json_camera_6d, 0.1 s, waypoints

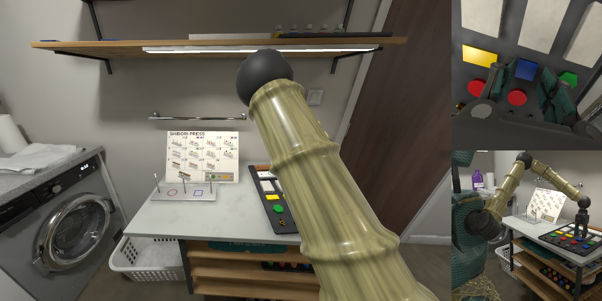R 408 191 741, 0 90 43, 100 -3 7, 48. Base. Camera 540, 0 -91 -42
{"arm": {"position": [0.408, 0.191, 0.741], "rotation": [-0.078, -0.426, 0.901, 0.997, -0.030, 0.072], "gripper": 0.048}, "base": [0.000, 0.000, 0.000]}

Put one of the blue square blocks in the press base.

{"arm": {"position": [0.407, 0.211, 0.750], "rotation": [-0.070, -0.425, 0.903, 0.998, -0.028, 0.064], "gripper": 0.048}, "base": [0.000, 0.000, 0.000]}
